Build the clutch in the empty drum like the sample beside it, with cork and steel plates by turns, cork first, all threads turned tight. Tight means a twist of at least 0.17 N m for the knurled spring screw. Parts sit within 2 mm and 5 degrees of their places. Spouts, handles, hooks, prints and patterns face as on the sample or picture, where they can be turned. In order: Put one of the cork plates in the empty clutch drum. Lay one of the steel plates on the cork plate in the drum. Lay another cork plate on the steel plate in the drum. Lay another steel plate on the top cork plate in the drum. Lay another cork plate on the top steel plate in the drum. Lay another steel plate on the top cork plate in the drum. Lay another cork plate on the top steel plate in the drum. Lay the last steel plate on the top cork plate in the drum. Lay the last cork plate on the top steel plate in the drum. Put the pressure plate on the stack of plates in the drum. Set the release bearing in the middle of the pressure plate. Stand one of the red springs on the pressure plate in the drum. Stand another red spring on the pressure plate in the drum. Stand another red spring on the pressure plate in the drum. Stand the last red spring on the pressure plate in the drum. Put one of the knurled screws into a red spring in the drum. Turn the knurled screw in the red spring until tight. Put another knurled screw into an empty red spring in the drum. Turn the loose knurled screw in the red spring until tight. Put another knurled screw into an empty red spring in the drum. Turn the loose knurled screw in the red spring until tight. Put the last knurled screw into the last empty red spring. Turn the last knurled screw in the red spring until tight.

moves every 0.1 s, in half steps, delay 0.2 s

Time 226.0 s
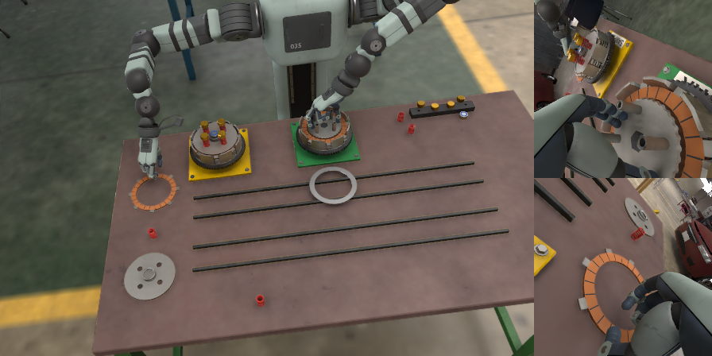C551 R397755468500600500483500401014t514521590i514558591m505536563r492534555e388705558 L524740494505599484599497511068t512500605i520420605m505420606r492466555e604654520

L502480502t500502500i501496500m500498500
L502458498i500499500m500498500
L503448484i500503501
L504448462i499503501
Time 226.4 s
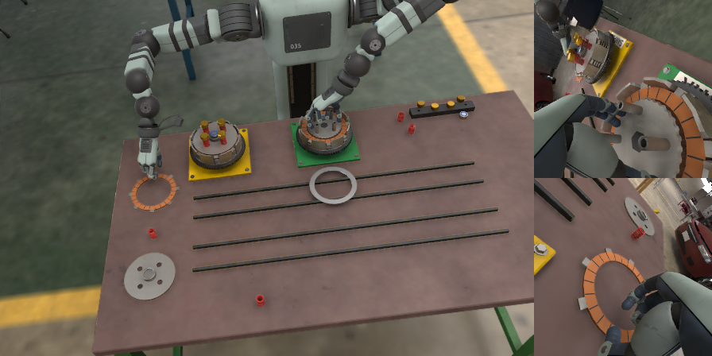C551 R397756468500600500483500401014t514521590i514558591m505536563r492534555e388705558 L524739494506598484599496511074t512503604i521414605m505419605r492466555e603653521

L505460434502500502500
L504476412504498502500
L506492402504498502500
L506502402502498504500e474530461
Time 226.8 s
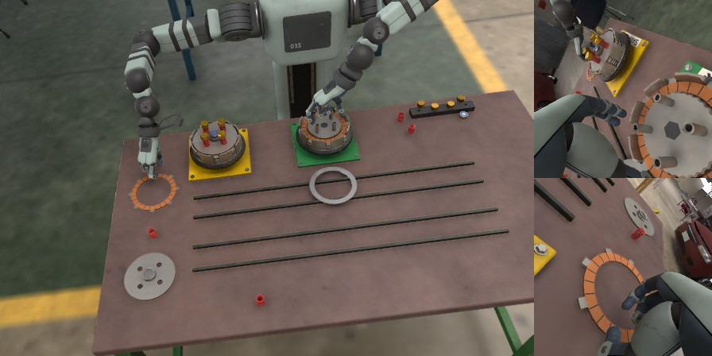C551 R397755468500600500483500401014t514521590i514558591m505536563r492534555e388705558 L525729486505599484599496511075t512504604i520417606m505418605r492466555e603650524

L506516406e472538457
L506532412502498502500
L505552424502498502500
L505566438500498502500
